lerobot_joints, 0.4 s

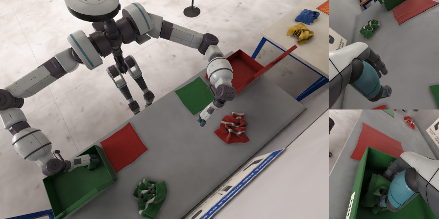R joints 67 91 -75 93 132 -55 -93, 484 -599 866, 1 -1 -100, 32 95 -1, 35, tips 22 33 152, 30 88 154, 6 88 154. L joints 84 45 -60 88 92 -76 -43, 751 201 997, -2 9 -100, -20 98 10, 32, tips 21 -32 153, 30 -84 154, 6 -84 155. Torso joints 499. Base. Camera 948 -192 1988, -38 20 -90, 59 80 -7
{"right_j1.pos": 66.8, "right_j2.pos": 91.3, "right_j3.pos": -74.5, "right_j4.pos": 93.0, "right_j5.pos": 132.1, "right_j6.pos": -55.2, "right_j7.pos": -92.5, "right_grip.pos": 29, "right_thumb_x.pos": 22.1, "right_thumb_y.pos": 33.1, "right_thumb_z.pos": 152.2, "right_index_x.pos": 29.7, "right_index_y.pos": 87.7, "right_index_z.pos": 153.9, "right_middle_x.pos": 6.0, "right_middle_y.pos": 88.4, "right_middle_z.pos": 154.0, "left_j1.pos": 84.0, "left_j2.pos": 45.3, "left_j3.pos": -59.5, "left_j4.pos": 88.4, "left_j5.pos": 92.2, "left_j6.pos": -76.3, "left_j7.pos": -42.9, "left_grip.pos": 27, "left_thumb_x.pos": 21.4, "left_thumb_y.pos": -31.7, "left_thumb_z.pos": 153.1, "left_index_x.pos": 29.6, "left_index_y.pos": -84.3, "left_index_z.pos": 154.3, "left_middle_x.pos": 5.8, "left_middle_y.pos": -84.4, "left_middle_z.pos": 154.6, "t1.pos": 498.9, "forward.pos": 0.0, "left.pos": 0.0, "turn_left.pos": 0.0}

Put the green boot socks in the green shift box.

{"right_j1.pos": 67.0, "right_j2.pos": 91.7, "right_j3.pos": -74.1, "right_j4.pos": 93.4, "right_j5.pos": 131.9, "right_j6.pos": -55.7, "right_j7.pos": -91.9, "right_grip.pos": 31, "right_thumb_x.pos": 21.6, "right_thumb_y.pos": 30.7, "right_thumb_z.pos": 153.3, "right_index_x.pos": 29.7, "right_index_y.pos": 87.4, "right_index_z.pos": 154.4, "right_middle_x.pos": 6.0, "right_middle_y.pos": 87.3, "right_middle_z.pos": 154.1, "left_j1.pos": 84.0, "left_j2.pos": 45.3, "left_j3.pos": -59.5, "left_j4.pos": 88.4, "left_j5.pos": 92.2, "left_j6.pos": -76.3, "left_j7.pos": -42.9, "left_grip.pos": 27, "left_thumb_x.pos": 21.4, "left_thumb_y.pos": -31.8, "left_thumb_z.pos": 153.1, "left_index_x.pos": 29.6, "left_index_y.pos": -84.8, "left_index_z.pos": 154.4, "left_middle_x.pos": 5.7, "left_middle_y.pos": -84.3, "left_middle_z.pos": 154.6, "t1.pos": 498.9, "forward.pos": 0.1, "left.pos": 0.0, "turn_left.pos": 0.0}
